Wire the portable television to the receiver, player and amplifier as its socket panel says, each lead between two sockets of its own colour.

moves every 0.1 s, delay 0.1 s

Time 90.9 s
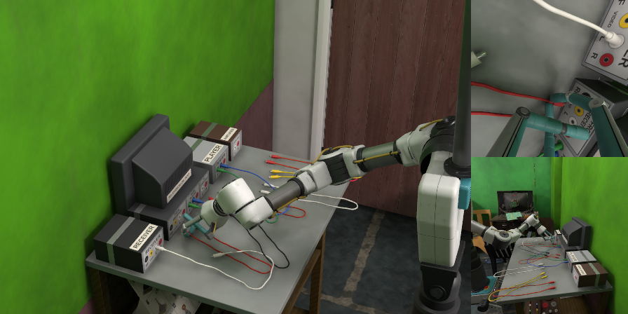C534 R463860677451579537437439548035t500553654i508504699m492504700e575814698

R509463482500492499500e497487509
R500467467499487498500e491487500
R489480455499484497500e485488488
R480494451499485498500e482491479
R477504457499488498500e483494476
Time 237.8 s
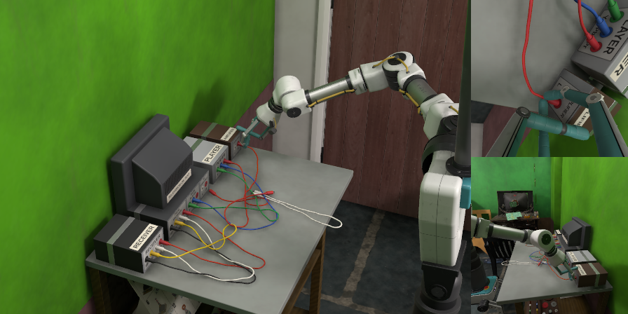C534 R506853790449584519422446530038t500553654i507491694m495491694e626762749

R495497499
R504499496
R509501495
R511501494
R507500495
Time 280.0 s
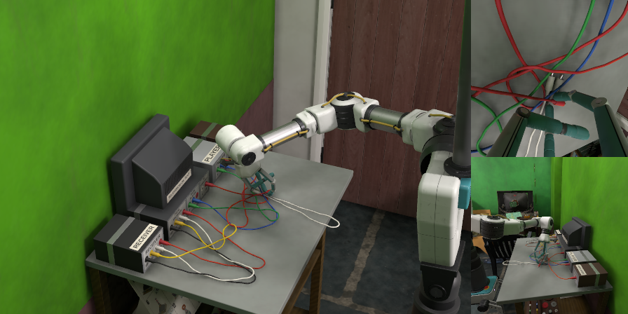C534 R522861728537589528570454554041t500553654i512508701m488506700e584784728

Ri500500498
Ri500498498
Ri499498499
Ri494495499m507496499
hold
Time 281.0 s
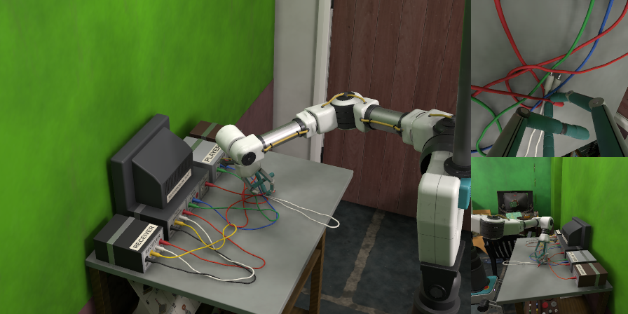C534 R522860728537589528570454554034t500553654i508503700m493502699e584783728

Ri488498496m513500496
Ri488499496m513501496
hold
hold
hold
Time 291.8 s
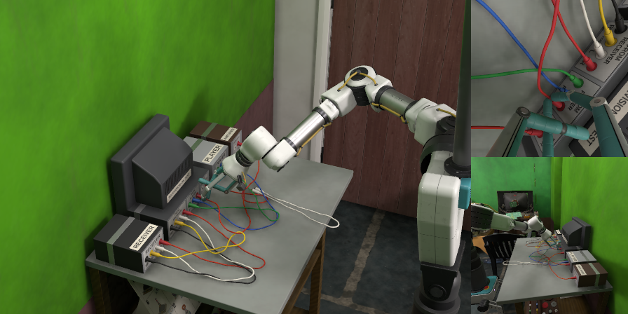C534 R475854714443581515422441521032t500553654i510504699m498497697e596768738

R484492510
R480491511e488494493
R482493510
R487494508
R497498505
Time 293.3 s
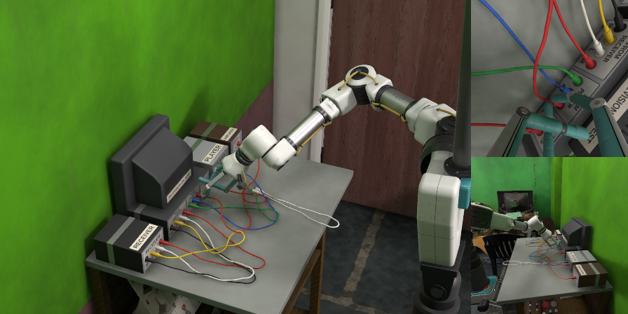C534 R475853714443581515422441521034t500553654i508505699m493502696e597767738

Ri504502500m500507497
Ri505503500m494510497
Ri506504500m491509498
Rm488503502
Ri500503501m496496503
Ri495500500m501494503
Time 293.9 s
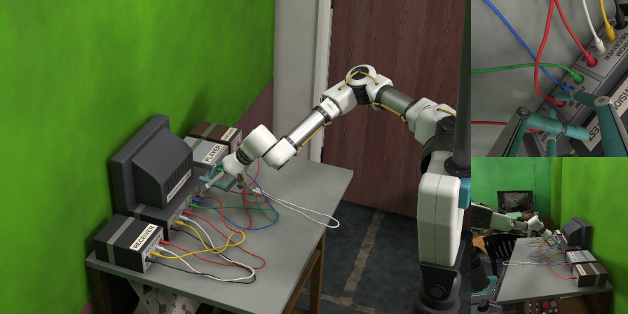C534 R475853715443581516422441521045t500553654i514508699m488511693e597767739

Ri495498500
Ri494496499
Ri492494498m502499500
Ri490492497
Ri489491496
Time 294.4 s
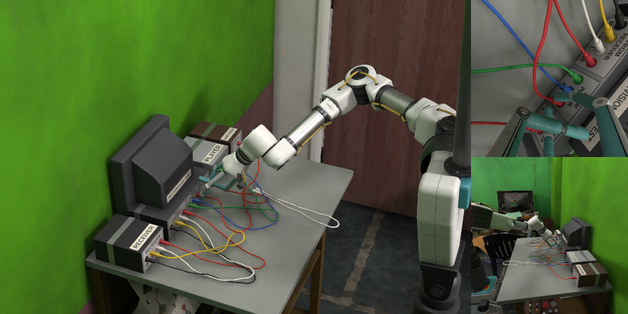C534 R475853715443581516422441521041t500553654i512508700m487505696e597767738

Ri489492496
Ri490496496
Ri491500497
R502499501i492503497
R502496500i493506497
R502492498500501500500i495508498
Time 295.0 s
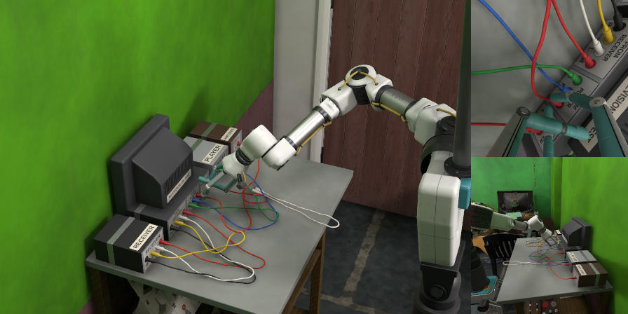C534 R475853714443581515422441521037t500553654i508503698m488505696e597767738

R504487496501506501500i496509499
R506485493501510502500i503504502
R507484492501512503500i507497503m500501502
R506486494501510503500i506494502m500501503
Ri504495501
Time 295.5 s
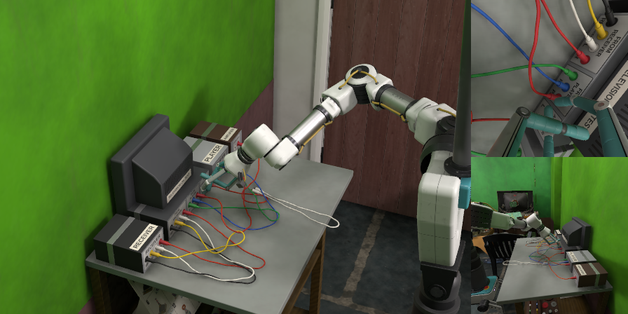C534 R476848714443580521425440528041t500553654i507512699m488505696e597767738

R502495498501503501500m501501501
hold
hold
R501499499500500500500m500500501
R501499499
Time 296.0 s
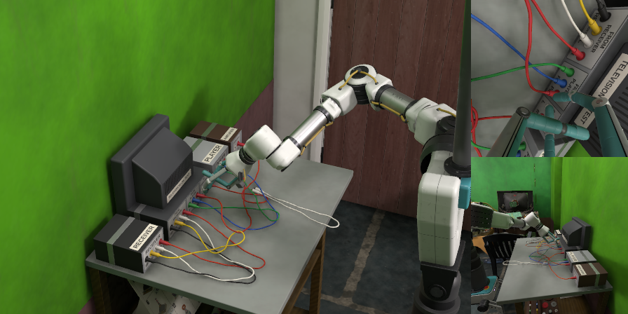C534 R477846713443578525428438531041t500553654i511507700m488507699e596767738

hold
hold
R507499499e505497503
R515499501
R528498503500502500500
R540498505500503500500
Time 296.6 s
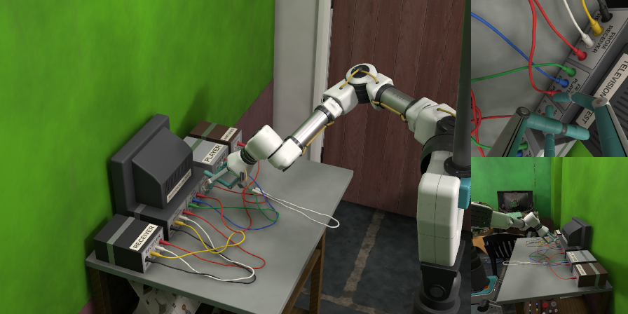C534 R479846713443578525428438531041t500553654i511507700m488507700e598766739

R550499506500506500500
R556499506500508500500e538501516
R559498507500510500500
R560498507500511499500
R561501507500512499500
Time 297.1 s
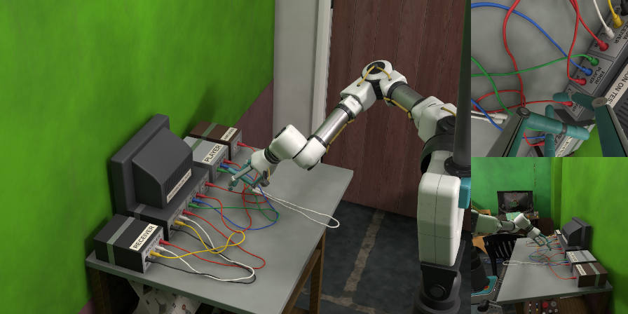C534 R500846717445578529431438538041t500553654i511507700m488507700e612767745

R559503506500512499500e537505510
R555508506500510500500e536506508
R550511505500508500500
R539512504
R527510502
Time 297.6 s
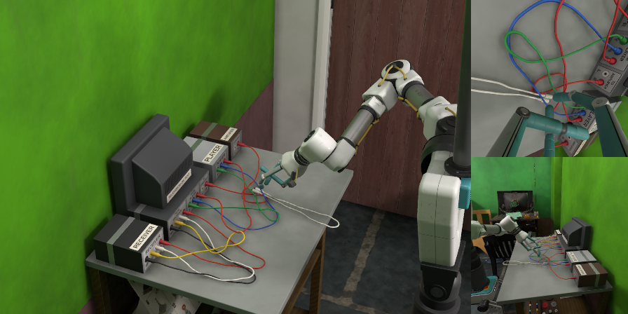C534 R524849720451579537438438548041t500553654i511507700m488507700e628769750

R514506501
hold
hold
hold
Ri492495498m509495498
hold
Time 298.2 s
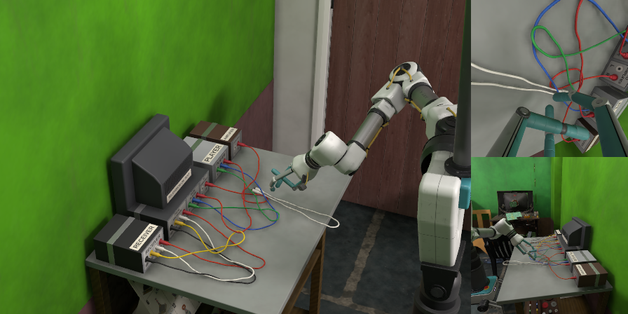C534 R531852721451579538439438549041t500553654i511507700m488507700e633771750

hold
hold
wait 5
R503504499501499500500
R505511500501497500500
R507520501500495500500
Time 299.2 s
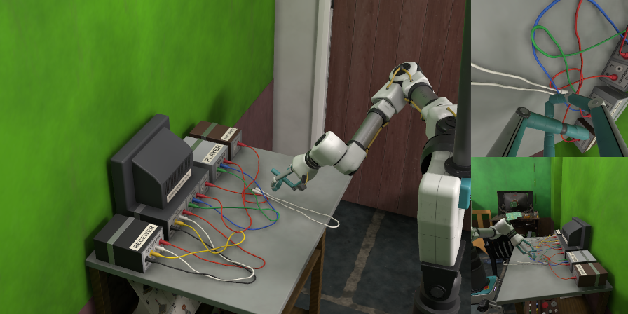C534 R531852721451579538438438549031t500553654i505502698m495502698e633771750

R506525501500494500500
R504523501
R503518499500497500500e505504500
R508509498500497500500
R515503498500494500500
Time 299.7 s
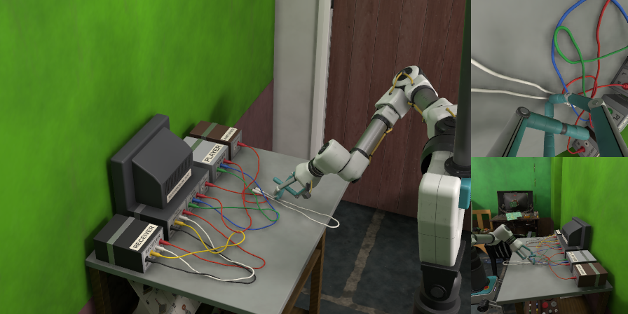C534 R533861722449579535435438545031t500553654i505502698m495502698e636775750

R526501498500491500500m503498499
R533501498500488500500i496497499m504496498
R537501499500486500500i494495498m505494497
R537501502500486499500i492493498m506492497
R534501511500486499500i491491497m506490497
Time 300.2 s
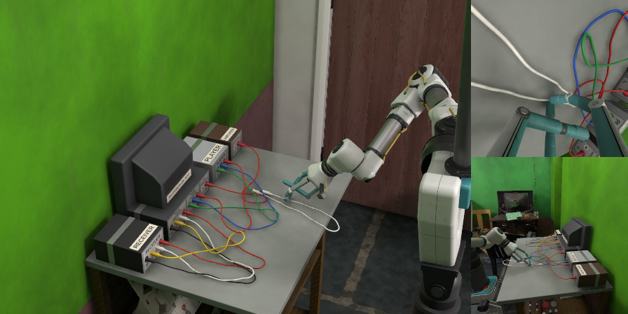C534 R542862721445578528430438536030t500553654i505504698m496503698e651774750

R530501520500486499500i490490496m507490496
R525502528499486499500i489489494m503497498
R522503532499486499500i487490493m501500499
R518503530500488500500i485491492m501502500
R514502526500490500500i484492492
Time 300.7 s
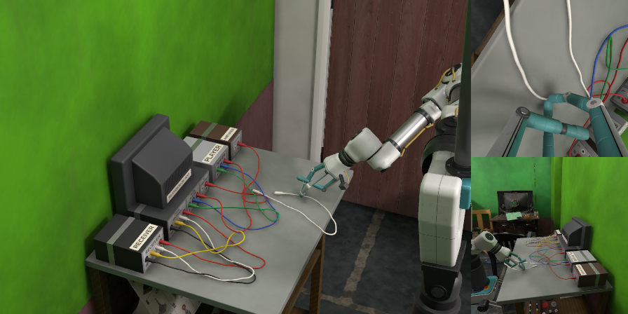C534 R554861728440579516424438520028t500553654i504501698m496500697e675770746

R509497517i485493492m502502501
R504492509i493497496
R495482503i499500500
R486474499i503504502m505499498
R477472498i504505503
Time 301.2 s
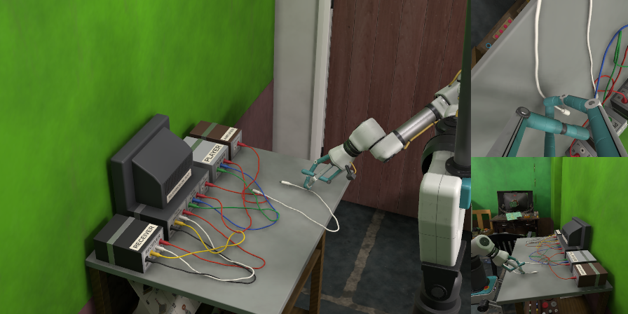C534 R557860735439579510423438514031t500553654i498497694m494505700e684768743

R471476497i503504502
R473482497
R480488498
R490493498
R496496499
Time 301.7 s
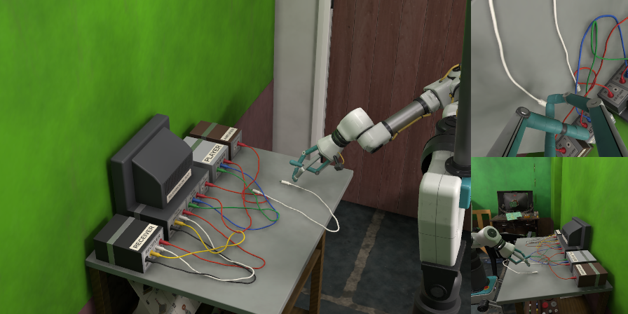C534 R547851734439579510423438514030t500553654i504500698m495504699e676768746

hold
hold
hold
Ri507506502m494503501
hold
hold
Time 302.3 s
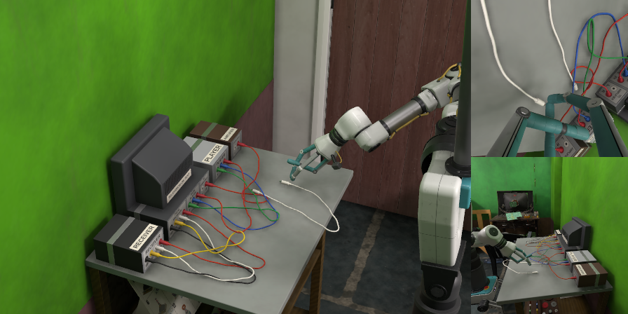C534 R545850734439579510423438514032t500553654i505501698m494504699e675768746

hold
Ri501501500m499500500
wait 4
R500499502500504500500
R499499506500508500500
R498499508500515500500
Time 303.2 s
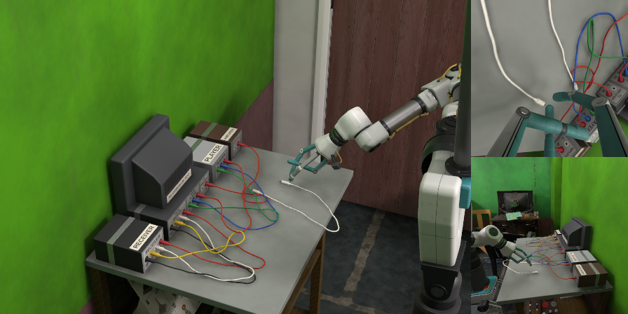C534 R545850735439579510423438514040t500553654i511506700m489507700e675768746

R497498508501519500500
R497498508501519500500
R497498508501516500500
R498498506500511500500
hold
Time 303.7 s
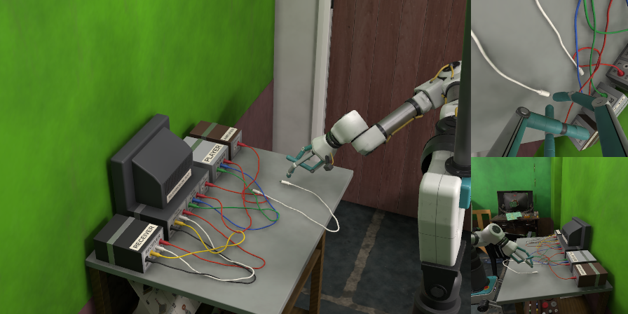C534 R545850740444579525428438532040t500553654i511506700m489507700e669769748

hold
hold
hold
R501505499500499500500
R501512499
R501522500500498500500
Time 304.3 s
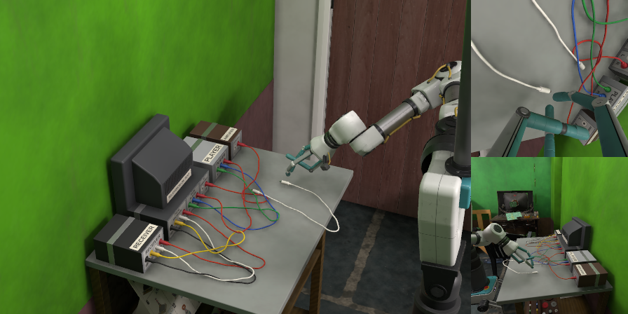C534 R544851741445579528430438536040t500553654i511506700m489507700e668769748

R501527500501498500500
R501525500
R501519499500499500500
hold
R500503499
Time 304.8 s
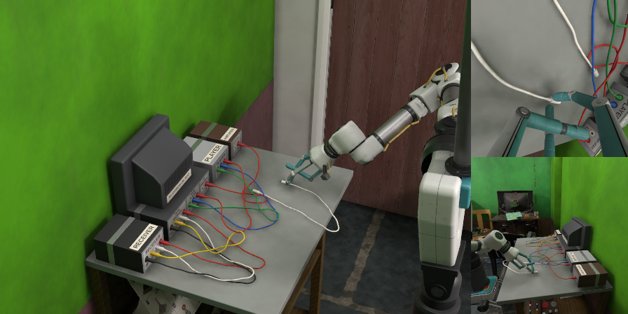C534 R545861741445579527429438534040t500553654i511506700m489507700e666771748

hold
hold
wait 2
Ri493496498m507496498
hold
Ri493496499m507496499
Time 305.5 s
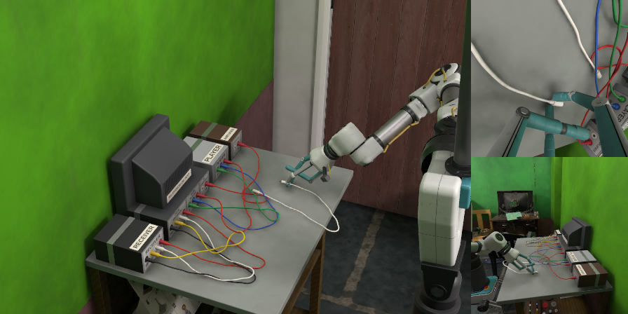C534 R544862741444579526429439534039t500553654i510506699m490506699e665772748

Ri493497499m507497499
Ri492497498m508497498
Ri490497497m510497497
Ri489497496m512498496
Ri488498496
Ri488499496m513499496
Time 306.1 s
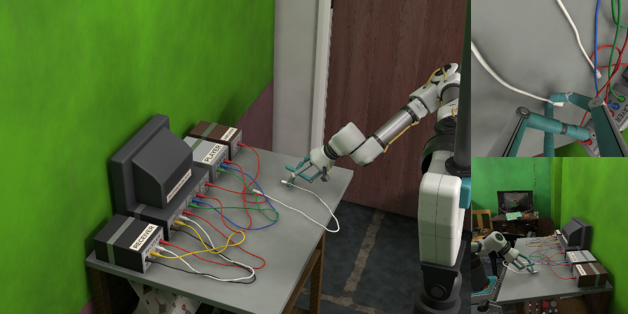C534 R544862741444579526429438534034t500553654i508503700m492503700e666772748

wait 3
R500498499
R500497499
R500495499
R500489499
R499481500
R494470505
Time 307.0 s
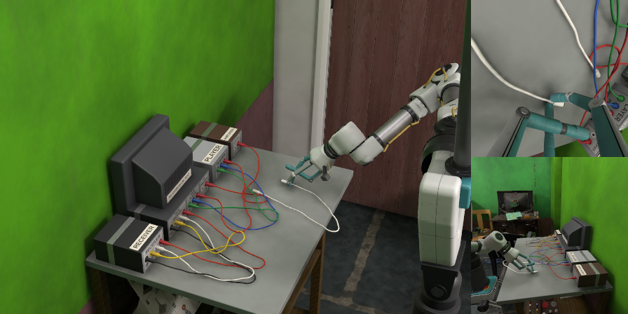C534 R545860741445579526429439534035t500553654i508504700m492504700e666771748

R488463514
R476469528500499499500
R466481540e479492505
R459491548499499498500
R457495551499499498500
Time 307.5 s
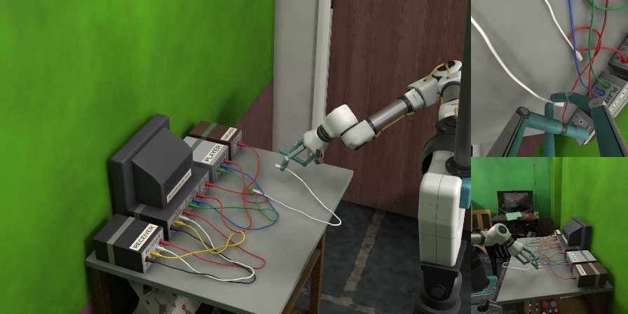C534 R538849750445579525428439534034t500553654i508504700m492504700e664769749

R457497552500499498500
R458498550500499499500
R460502546500499499500
R463506539
R472509527
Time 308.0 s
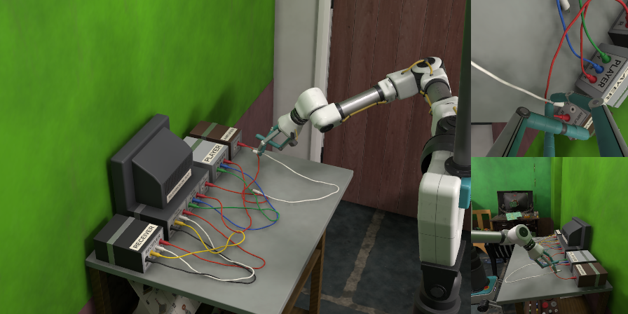C534 R520849772447581523426442533034t500553654i508504700m492504700e647767751

R481509516
R491505507
hold
R499499500
hold
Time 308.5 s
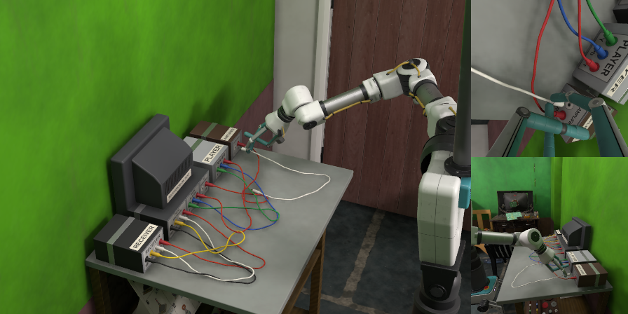C534 R511853780447582523425442533034t500553654i508504700m492504700e638768751

hold
hold
R498498500499500498500e492495499
R494497502499499496500
R491496503498499495500
